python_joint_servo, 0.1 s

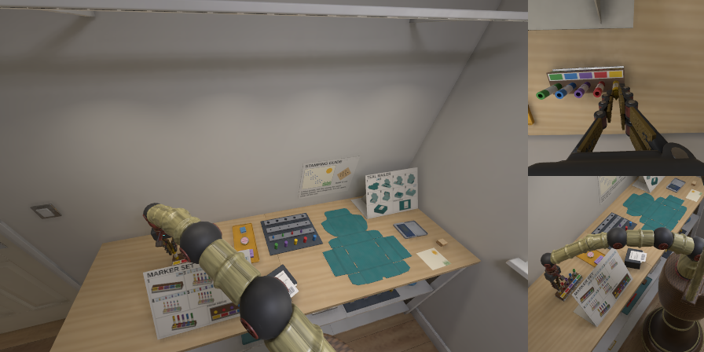R joints -29 63 12 43 0 61 35, 747 405 123, 1 0 -100, 9 100 1, 10. Torso joints 360. Base. Camera 62 166 1015, 75 -28 -60, -35 -94 1
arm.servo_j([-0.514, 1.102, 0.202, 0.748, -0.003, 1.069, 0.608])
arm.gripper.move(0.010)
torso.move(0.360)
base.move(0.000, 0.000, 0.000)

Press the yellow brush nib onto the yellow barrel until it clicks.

arm.servo_j([-0.514, 1.122, 0.203, 0.738, -0.003, 1.064, 0.608])
arm.gripper.move(0.000)
